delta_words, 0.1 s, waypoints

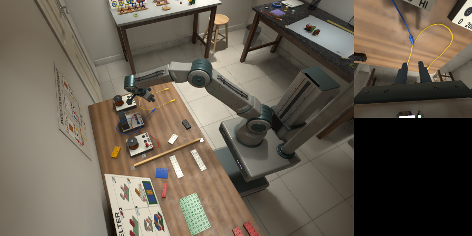R -158 833 733, 31 89 34, -74 0 67, 26. Base. Camera 957, 0 82 58, 100 0 0

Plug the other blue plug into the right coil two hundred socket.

R left 2 down 58 tipaway 11 ccw 1 tipright 9 B500500500
